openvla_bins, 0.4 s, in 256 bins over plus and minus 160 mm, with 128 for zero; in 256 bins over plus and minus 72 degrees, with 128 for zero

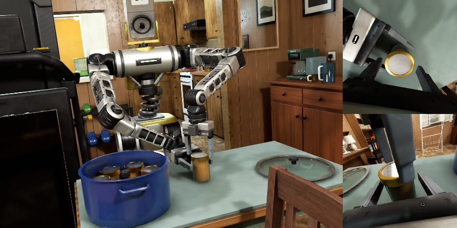R 108 189 1203, 53 28 -80, -85 17 -50, 85. L 107 145 1191, 9 98 19, 81 4 -58, 84. Base. Camera 492, -9 -98 -18

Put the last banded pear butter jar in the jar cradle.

128 128 128 128 128 128 198 142 106 157 137 92 137 194 128 128 128
